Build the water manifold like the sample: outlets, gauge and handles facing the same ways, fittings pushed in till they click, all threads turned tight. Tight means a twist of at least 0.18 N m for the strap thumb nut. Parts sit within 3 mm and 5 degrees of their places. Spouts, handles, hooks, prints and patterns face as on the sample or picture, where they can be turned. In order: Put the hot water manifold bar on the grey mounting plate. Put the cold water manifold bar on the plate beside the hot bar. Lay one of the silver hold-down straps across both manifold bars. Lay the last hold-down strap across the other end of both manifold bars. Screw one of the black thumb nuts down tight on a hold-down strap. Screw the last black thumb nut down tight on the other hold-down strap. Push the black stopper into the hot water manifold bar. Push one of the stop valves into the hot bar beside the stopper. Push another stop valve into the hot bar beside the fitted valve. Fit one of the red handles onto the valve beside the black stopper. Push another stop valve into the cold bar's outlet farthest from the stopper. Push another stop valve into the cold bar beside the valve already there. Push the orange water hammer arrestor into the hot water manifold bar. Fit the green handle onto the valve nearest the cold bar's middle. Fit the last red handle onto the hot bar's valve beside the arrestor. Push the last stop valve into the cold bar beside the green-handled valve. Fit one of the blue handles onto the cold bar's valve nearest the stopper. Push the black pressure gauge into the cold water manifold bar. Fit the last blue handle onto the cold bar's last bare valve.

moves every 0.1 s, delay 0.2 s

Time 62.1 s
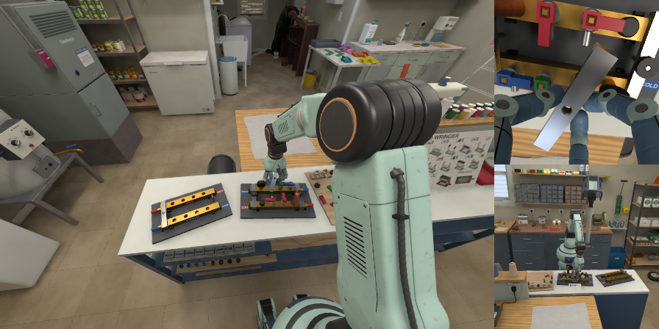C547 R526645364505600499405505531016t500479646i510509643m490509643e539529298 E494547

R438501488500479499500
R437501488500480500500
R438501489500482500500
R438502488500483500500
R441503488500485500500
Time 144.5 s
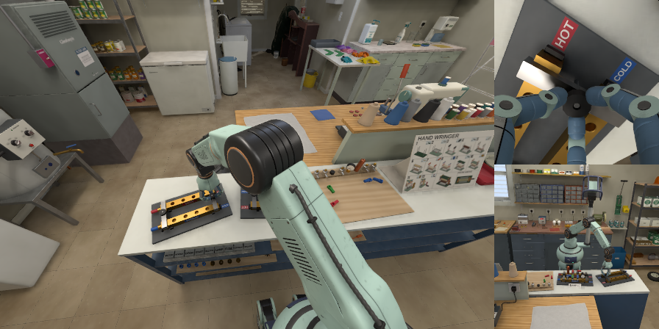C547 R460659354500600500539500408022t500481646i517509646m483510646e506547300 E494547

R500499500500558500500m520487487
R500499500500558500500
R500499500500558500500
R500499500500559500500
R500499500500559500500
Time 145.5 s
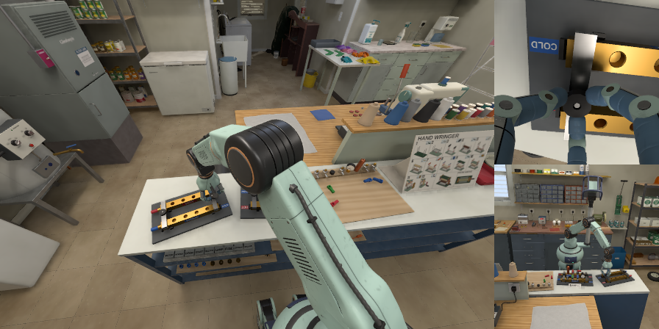C547 R460659354500600499401500514022t500482646i517509646m484510645e506547301 E494547

R500499500500559500500
R500499500500560500500i478489486m519486487
R500499500500559500500
R500499500500558500500
R500499500500559500500
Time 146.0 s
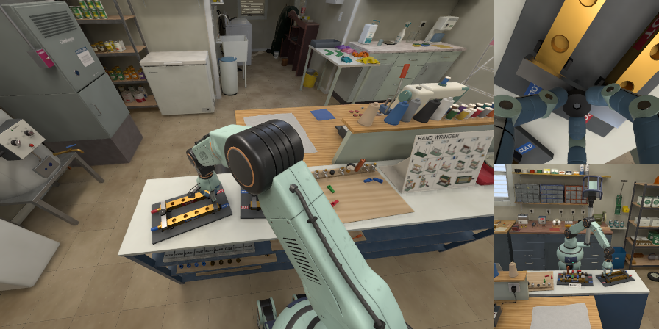C547 R460659354500600500458500591022t500482646i517509646m484510645e506547301 E494547

R500499500500559500500
R500499500500558500500
R500499500500559500500
R501498500500558500500
R501498500500559500500
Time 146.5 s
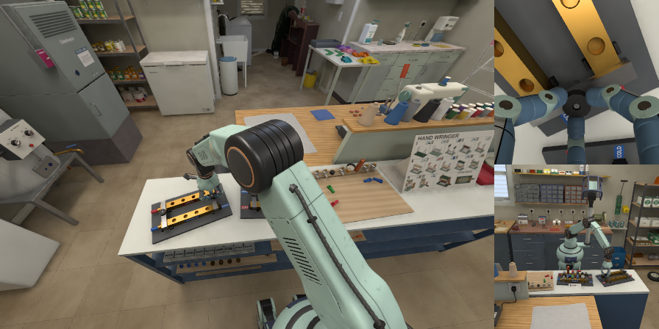C547 R460660354500600500571500571022t500482646i516509645m483509645e506547301 E494547

R500499500500559500500
R500499500500559500500i480488487
R500498500500555500500
R500498500500535500500
hold
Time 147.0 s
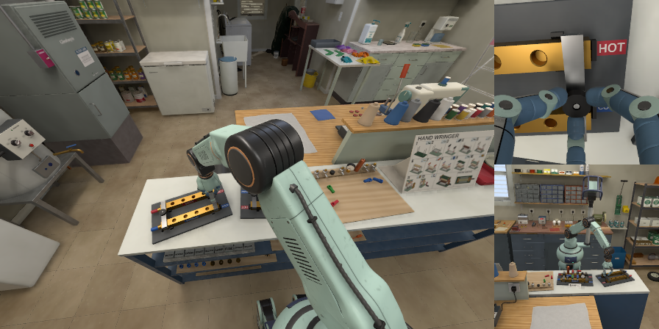C547 R460660354500600500595500469022t500481646i516509645m483509645e506547301 E494547

hold
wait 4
R500497500i480487488m521488487
hold
hold
Rt500513494i484490491m516490491
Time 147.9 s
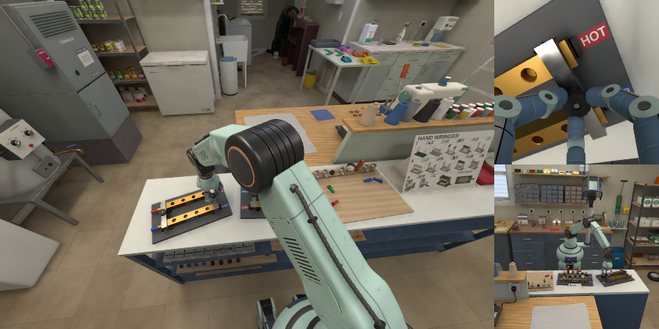C547 R460659354500600500581500442022t500481646i516509646m483509646e507546301 E494547

Rt500504498i494496497m506497497
Rt500499500i501500500m499500500
Rt500497500i503502500m497501500
Rt500495500i504502500m496502500
Rt500494500i505503500m496503500
R500501499
hold
R500501500500496500500
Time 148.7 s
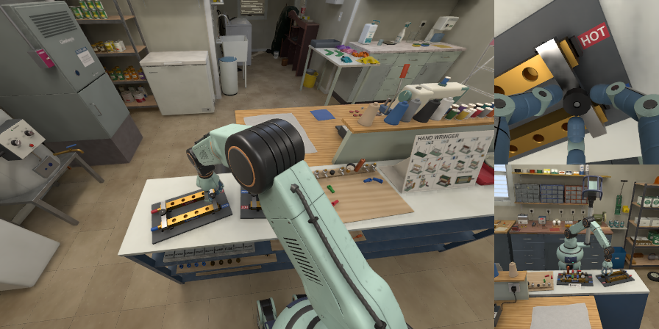C547 R460659354499600500581501442034t500475646i521512646m478512646e507546300 E494547

R500500500500477500500
R500500500500456500500
R500500500500445500500
R501500500500443500500
R501500500500444500500
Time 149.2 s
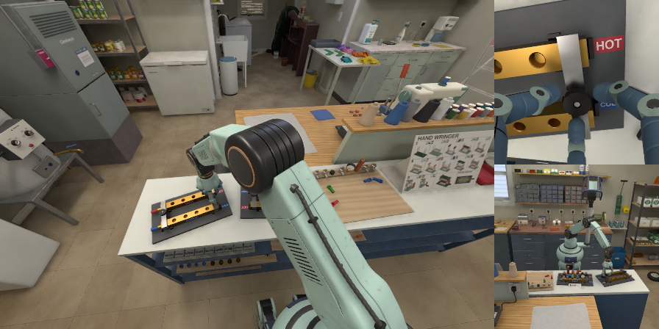C547 R460659354499600500599500483037t500473646i523513646m477513646e506546300 E494547

R500500500500443500500
R500500500500443500500
R500500500500444500500
R500500500500444500500
R500500500500443500500
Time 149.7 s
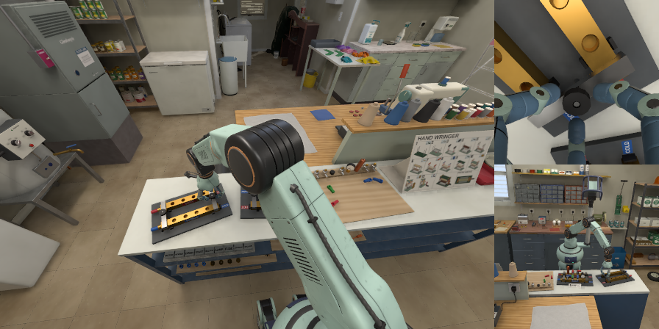C547 R460659354500600500563500578037t500473646i523513646m477513646e506546301 E494547

R500500500500443500500
R500500500500443500500
R500500500500443500500
R500500500500443500500
R500500500500443500500
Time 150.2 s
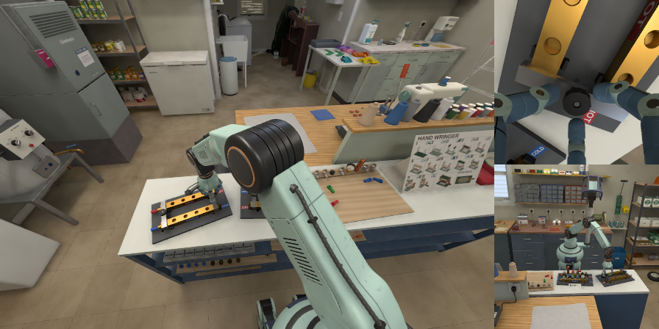C547 R460659354500600500461500592037t500473646i523513646m477513646e506546301 E494547

R500500500500443500500
R500500500500444500500
R500500500500443500500
R500500500500443500500
R500500500500443500500
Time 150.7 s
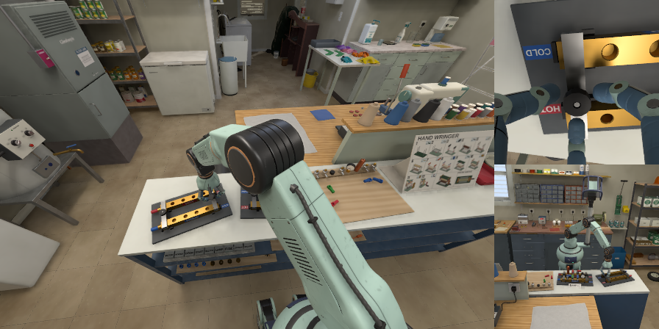C547 R460659354500600500401500511037t500473646i523513646m477513646e506546300 E494547

R500500500500443500500
R500500500500447500500
R500500500500467500500
R500500500500489500500
hold
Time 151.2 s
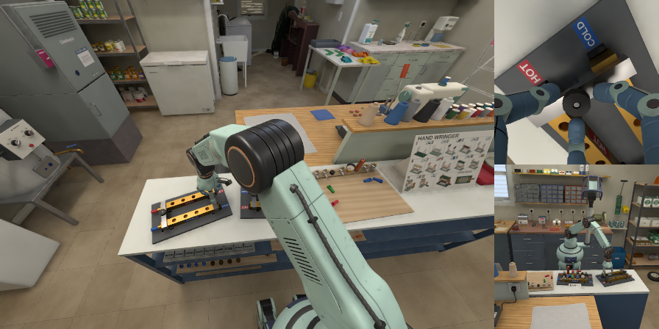C547 R460659354500600500437500422037t500473646i523513646m477513646e506546301 E494547

hold
hold
hold
R500501500
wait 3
Rt500511500i490495500m510494500
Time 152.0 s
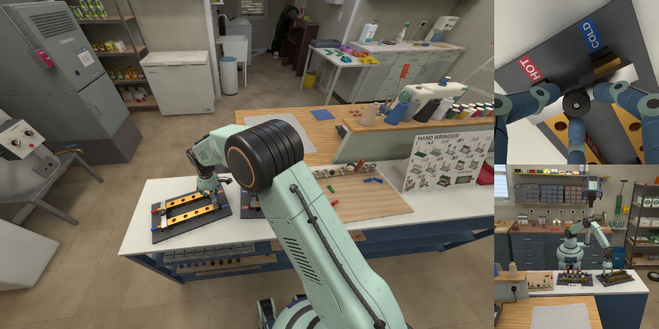C547 R460659354500600500440500420037t500473646i523513646m477513646e506547301 E494547

hold
Rt500503500i498499500m502499500
Rt500504497i493496496m507496496
Rt500511494i485491491m516491491
Rt500513494i484490491m517490491
R500500500500512500500
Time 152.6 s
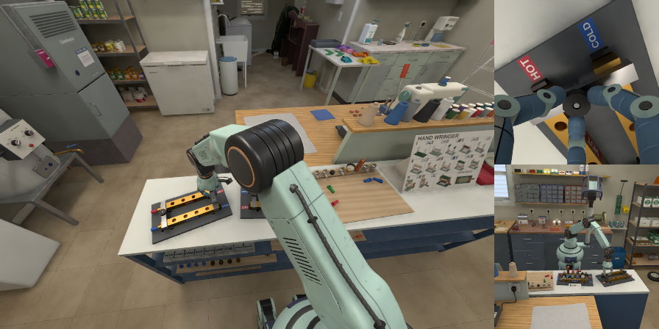C547 R460659354500600500440500420024t500480646i517510646m482510646e506547301 E494547

R500500500500535500500
R500499500500551500500i485492492
R500499500500555500500t500513494i483491491m516490491
R500500500500556500500t500515493i481490490m518488489
R500500500500558500500t500517492i479489488m520487487
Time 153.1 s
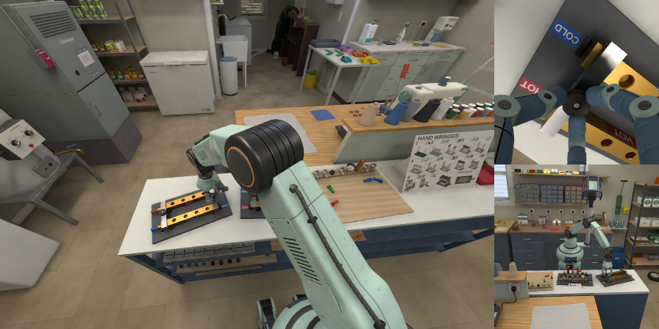C547 R460659354500600500407500463022t500481646i517509646m484510646e506547301 E494547

R500499500500557500500i478488487m521486486
R500499500500557500500
R500499500500557500500t500517491
R500499500500556500500
R500499500500556500500
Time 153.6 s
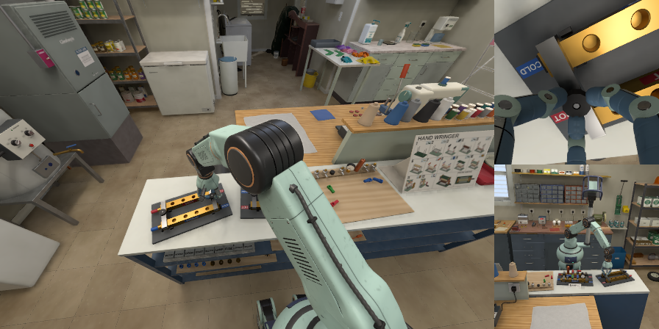C547 R460660354500600500423500564022t500481646i516509646m483509646e506547300 E494547

R500499500500556500500
R501499500500556500500
R501499500500556501500
R500499500500556501500
R500499500500557500500
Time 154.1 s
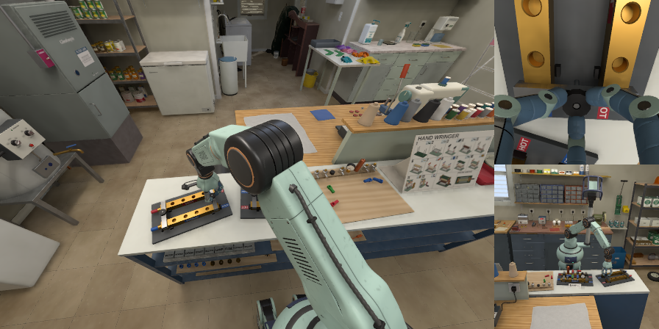C547 R460660354500600500519500598022t500481645i516509646m484509646e506547301 E494547

R500499500500557500500
R500499500500557500500
R500499500500558500500
R500499500500557500500
R500499500500556500500
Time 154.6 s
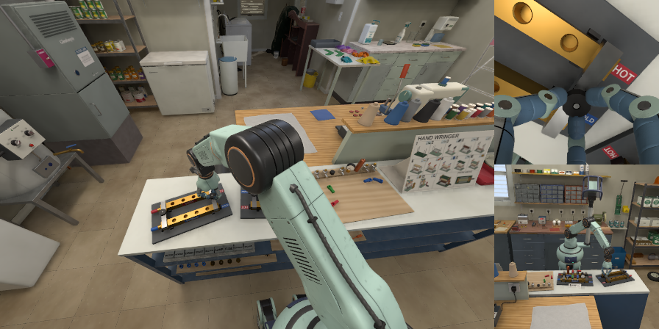C547 R460660354500600500595500531022t500481645i516509646m483509646e506547301 E494547

R500499500500558500500
R500499500500544500500
R500499500500522500500
Rt500515493i482490490m518488489
Rt500512495i486492493m514490492
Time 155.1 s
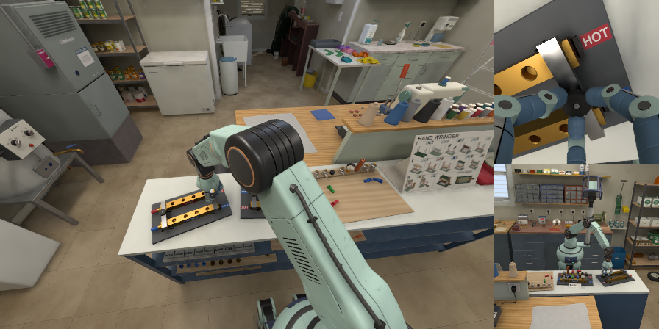C547 R460660354500600500582500443022t500481645i516509646m483509646e506547301 E494547

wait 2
R500499500t500509496i489494494m511492494
Rt500503498i496498498m504497498
Rt500499500i501500500m499501500
Rt500497500i503501500m497502500
Rt500495500i504502500m496502500
Rt500494500i505503500m495503500
hold
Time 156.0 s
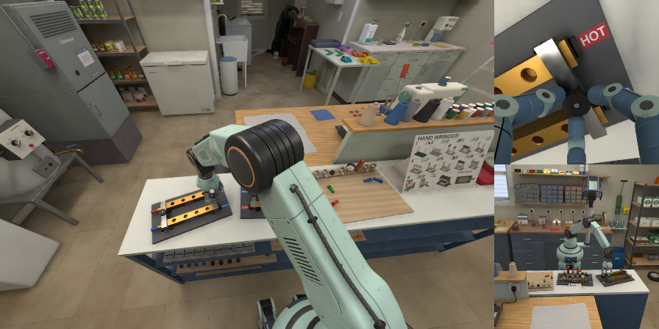C547 R460659354500600500581500442027t500478646i519510646m481511646e506546301 E494547

hold
R500500500500496500500
R500500500500477500500
R500500500500456500500
R500500500500446500500
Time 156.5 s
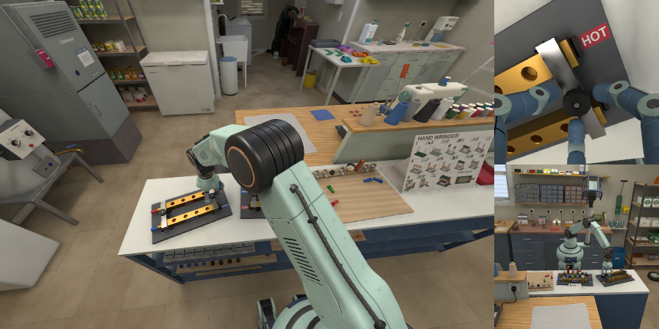C547 R460659354500600500585500447038t500473646i523513646m476513646e506546301 E494547

R500500500500444500500
R500500500500444500500
R500500500500444500500
R500500500500443500500
R500500500500443500500
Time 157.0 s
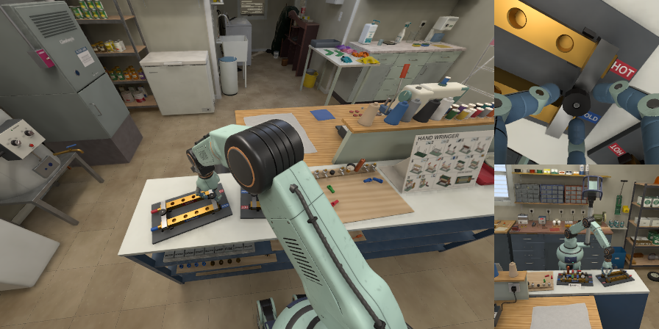C547 R460659354500600500590500544038t500473646i523513646m476514646e506547301 E494547

R500500500500445500500
R500500500500449500500
R500500500500467500500
R500500500500488500500
hold
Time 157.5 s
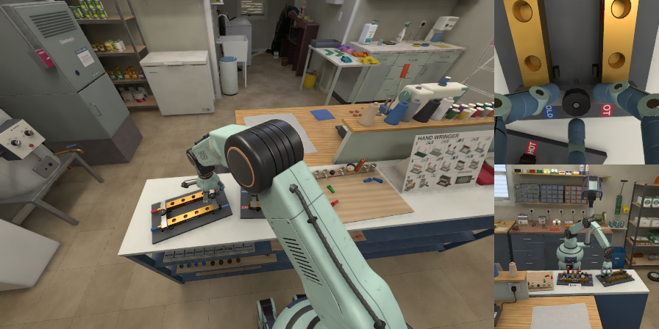C547 R460659354500600500519500598038t500473646i523513646m476514646e506547301 E494547

hold
Rt500505500i495498500m505497500
Rt500511500i490495500m510494500
Ri491495500m510494500
Rt500503499i495497498m506497498
Rt500513493i483490489m517490489
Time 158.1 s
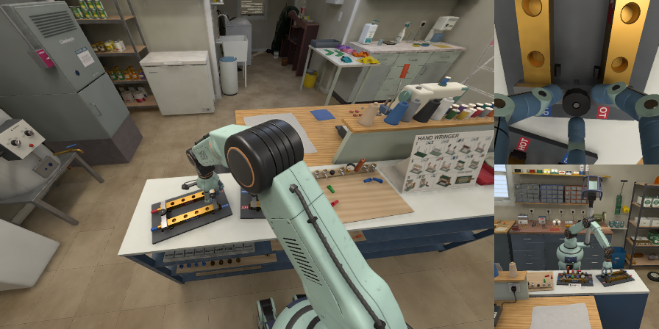C547 R460659354500600500508500600030t500478646i520512646m480511647e506547301 E494547

Rt500524485i470482476m530482476
R500500500t500530480i464479469m535479469
Rm535480470
R500499500500502500500m535480470
R500499500500511500500
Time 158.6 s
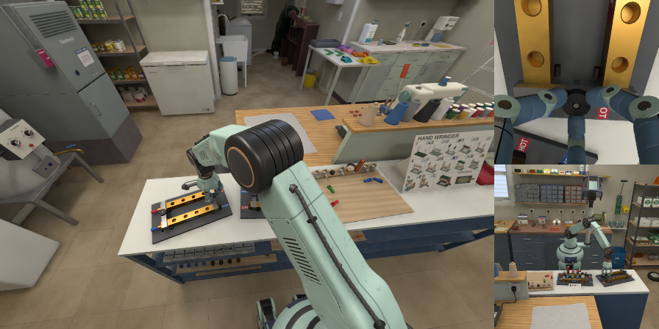C547 R460660354500600500508500600021t500481645i516509645m484509645e506547301 E494547

R500499500500519500500
R500499500500524500500
R500499500500525500500
R500499500500525500500
R500499500500525500500
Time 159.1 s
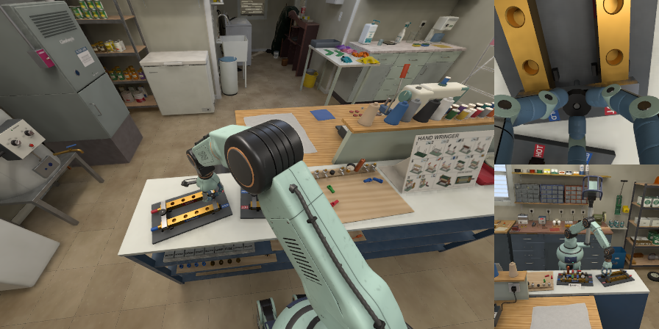C547 R460660354500600500532500595021t500482645i516509645m484510645e506547301 E494547

R500499500500525500500
R500499500500524500500
R500499500500524500500t500528482m534477470
R500499501500523500500
R500499501500514500500i463481469m533477470
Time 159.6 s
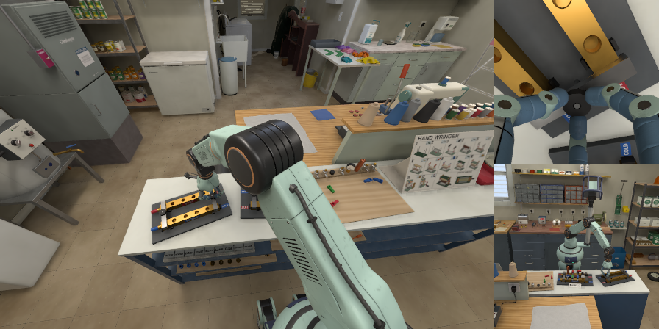C547 R460660354500600500572500570021t500482645i517508645m485511645e506547301 E494547

R500499500500505500500
hold
hold
Ri462482469m532476470
hold
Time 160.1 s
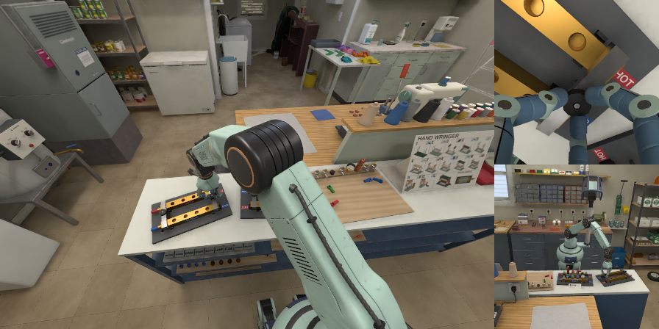C547 R460660354500600500585500553021t500482645i517508645m485511645e506547301 E494547

R500498501
hold
hold
R500498500500506500500
R500498500500511500500
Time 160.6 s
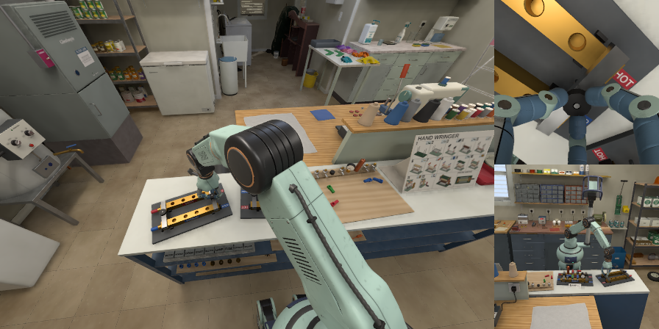C547 R460660354500600500585500553021t500482645i516508645m485510645e506547301 E494547

R500498500500512500500
R500498500500512500500i462483470m532475470
R500498500500513500500
R500498500500513500500
R500498500500512500500
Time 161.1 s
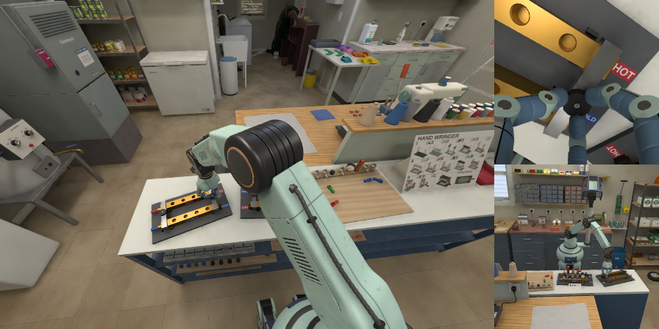C547 R460660354500600500593500536021t500482645i516509645m485510645e506547301 E494547

R500498500500513500500
R500498500500513500500
R500498500500513500500
R500498500500513500500
R500498501500512500500
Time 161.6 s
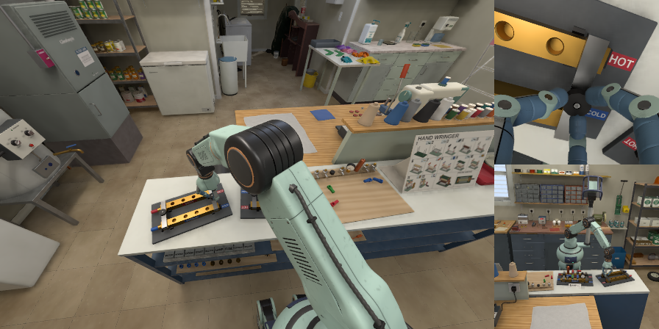C547 R460660354500600500599500514021t500482645i517508645m485510645e506547301 E494547

R500498501500508500500i461484469m531473470
hold
hold
R500498500501505501500
R500498501501510501500t501528482i460485469
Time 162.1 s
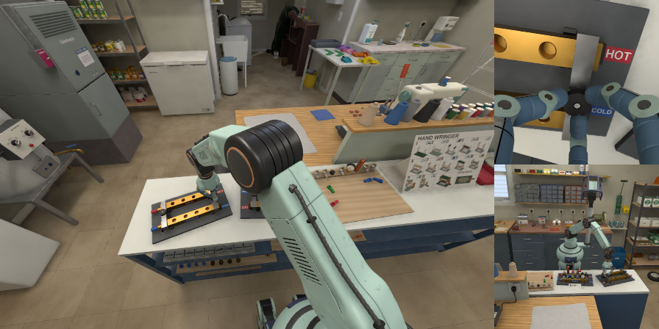C547 R460660354500600500600500501021t500482645i517508645m485511645e506547301 E494547

R500498501500512500500
R500498501500512500500
R500498501500512500500t501528482i460486469m530472470
R501498501500511500500
R501498501500507500500
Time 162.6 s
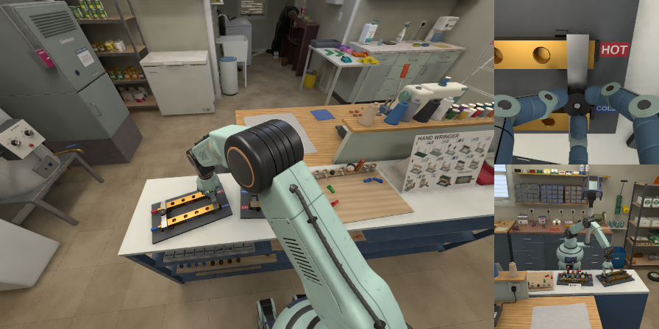C547 R460660354500600500599500484021t500482645i517508645m486511645e506547301 E494547

Rt501528482m529471470
R500498501500502500500
Rt501528482i459487469m529470470
Rt501522487i467486477m527477477
Rt500508497i487496495m509491495
Rt500499500i501500500m499500500
Rt500497500i502502500m497501500
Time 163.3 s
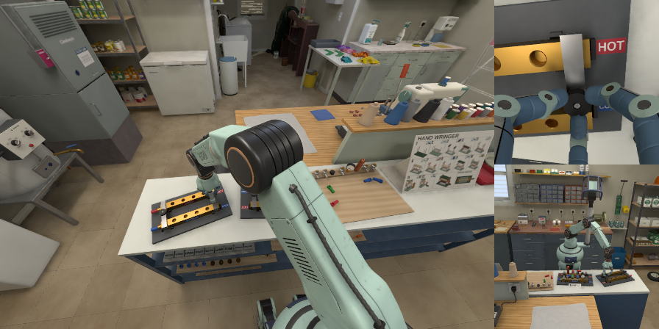C547 R460660354500600500597500477021t500482645i517508645m486511645e506547301 E494547

Rt500496500i503502500m496501500
hold
Rt500499500i502501500
hold
Rt500499500i501502500m498501500
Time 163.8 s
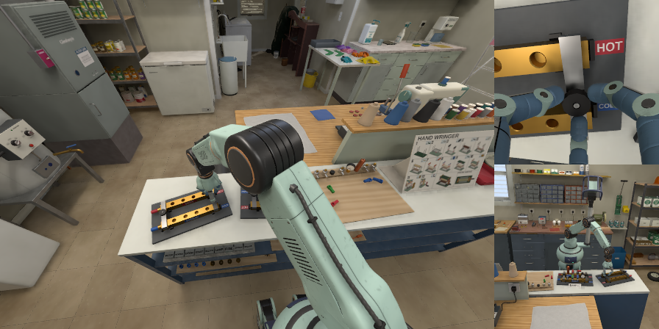C547 R460659354500600500597500476030t500477645i521509646m481513646e506546301 E494547

Rt500498500i501503500m497500500
R501498499t500497501m496500501
R501488500i501502501
R503477501t500498501
R513470503500501500500
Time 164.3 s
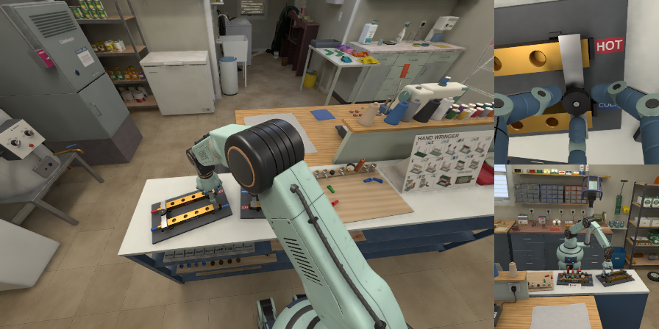C547 R460658354500600500597500476035t500475646i522512646m478513646e507546300 E494547

R525469506500503500500
R539478511500506500500
R552489515500509500500
R559497516499511500500
R560499515499512499500
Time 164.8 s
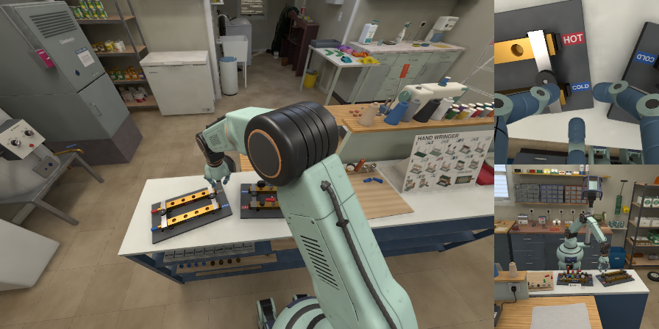C547 R470645357499600501596501471037t500474646i523513647m477513647e515537297 E494547

R559500515500513499500
R559501515500513499500
R559501516500514499500
R558501516500514499500
R558501515500515500500
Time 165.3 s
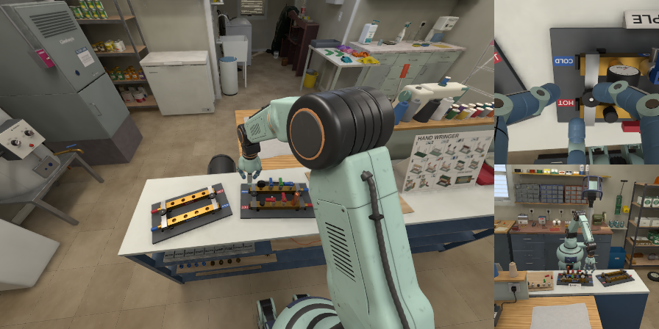C547 R506645366500600500585500448037t500474646i523513647m477513647e530532299 E494547

R559500515500515500500
R559500515500515499500
R559501516500516499500
R559501516500516499500
R559501516500516499500
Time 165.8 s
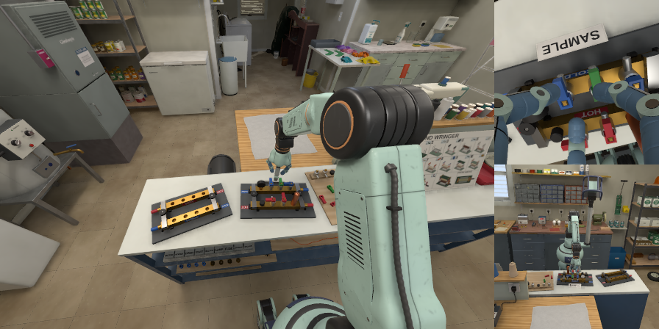C547 R538645374499600500567500426037t500474646i523513647m477513647e544532303 E494547

R559500516501515499500
R558501515501514499500
R558501515500514499500
R559501515500514499500
R559501516500514500500
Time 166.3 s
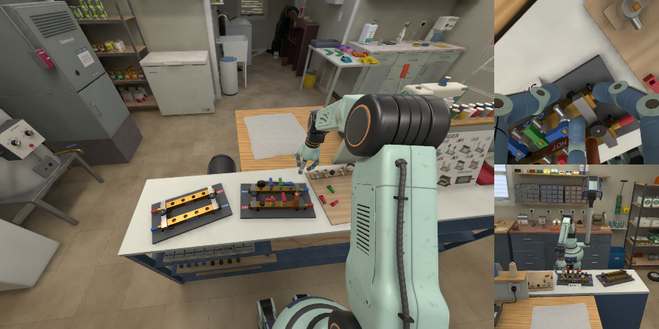C547 R570645382500600500543500410037t500474646i523513647m477513647e558538308 E494547

R558501515500513500500
R558501515500512499500
R555502515501510499500
R548510513501508499500
R537518509500506499500
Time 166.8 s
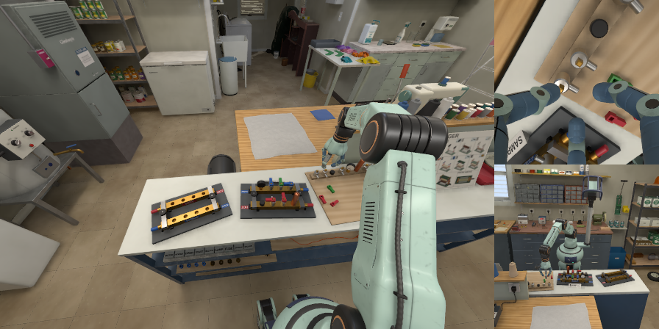C547 R602646390500600499520499402037t500474646i523513647m477513647e573550314 E494547

R521522505
R509522503501501500500
R502514501
R500505500
hold
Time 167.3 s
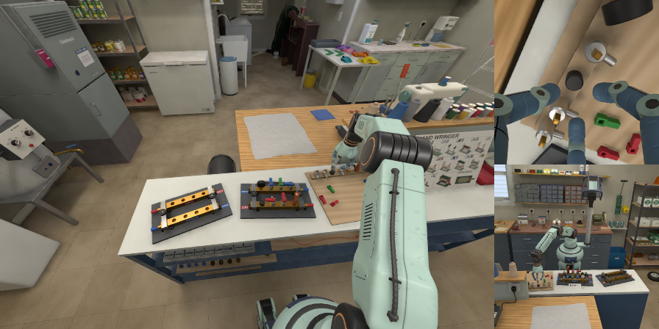C547 R616655394500600500512500401037t500474646i523513647m477513647e583565319 E494547

hold
R499508502
R499516503
R499521502
R500520501
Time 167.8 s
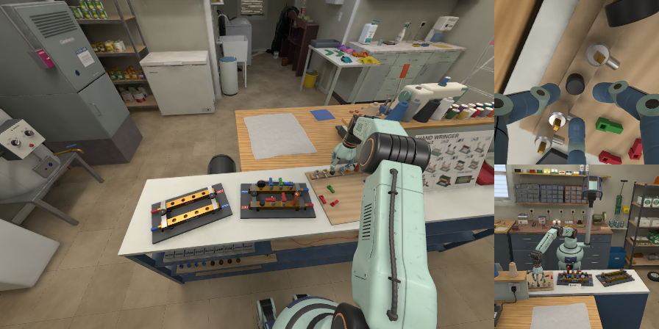C547 R616658395500600500513500401037t500474646i523513647m477513647e583566319 E494547

R500515500
R500509500
R500504500
hold
hold
